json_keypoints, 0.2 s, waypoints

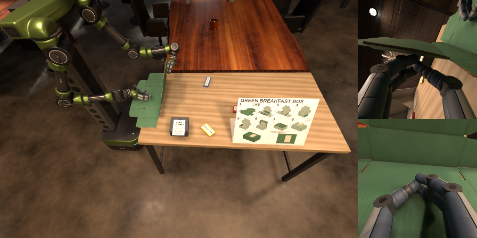R 445 -102 822, 96 0 -28, 5 -98 17, 0, tips 0 -3 145, 12 5 146, -12 6 146. L 589 48 934, -8 -99 7, -23 -5 -97, 0, tips 0 2 143, 12 -7 146, -12 -6 146. Base. Camera 834 -982 1817, -11 56 -82, 99 10 -7
{"right": {"points": [329.8, -102.2, 855.7, 444.4, -92.4, 819.9, 445.4, -112.1, 823.4], "thumb": [0.0, -2.8, 144.7], "index": [11.5, 5.3, 146.3], "middle": [-11.5, 6.1, 145.6]}, "left": {"points": [599.0, 167.4, 925.7, 587.1, 47.6, 924.2, 591.6, 48.5, 943.6], "thumb": [0.0, 2.2, 143.2], "index": [11.5, -6.7, 145.9], "middle": [-11.5, -5.8, 145.9]}, "base": [0.0, 0.0, 0.000]}

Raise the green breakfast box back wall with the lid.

{"right": {"points": [328.8, -102.9, 846.7, 442.4, -92.7, 808.0, 443.6, -112.4, 811.4], "thumb": [0.0, -1.0, 143.5], "index": [11.5, 3.5, 145.4], "middle": [-11.5, 4.0, 145.7]}, "left": {"points": [582.9, 164.9, 939.0, 563.1, 46.5, 930.1, 563.9, 46.5, 950.1], "thumb": [0.0, 3.2, 143.9], "index": [11.5, -6.1, 146.2], "middle": [-11.5, -6.0, 146.2]}, "base": [-0.2, -0.1, 0.000]}
